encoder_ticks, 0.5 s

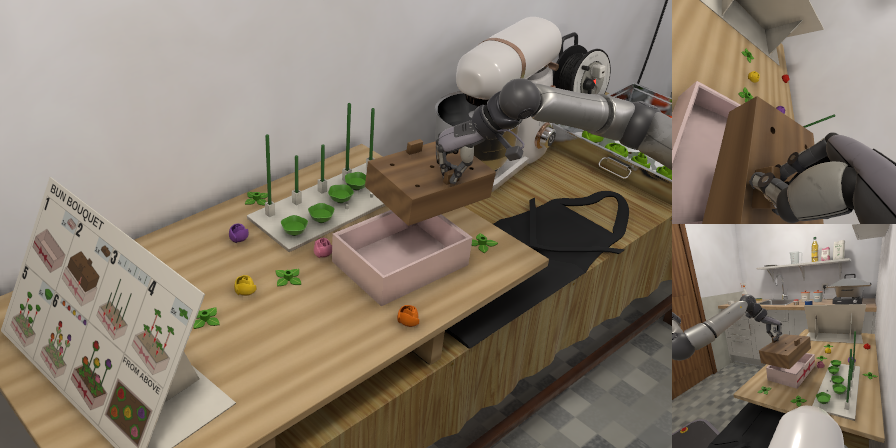R joints 126 108 73 108 -122 -80 25, 380 -530 328, -6 -17 -98, 86 -50 3, 0, tips 32 33 101, 20 45 106, 4 29 97, -8 36 46. Torso joints 701. Base. Camera 1145 552 1167, -35 -72 -59, -90 43 2
3485,3278,2883,3277,660,1133,2331,0,32,33,101,20,45,106,4,29,97,-8,36,46,701,0,0,2048

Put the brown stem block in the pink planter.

3444,3119,2774,3174,691,1240,2421,0,16,71,74,12,19,92,4,27,96,-8,36,46,701,0,0,2048
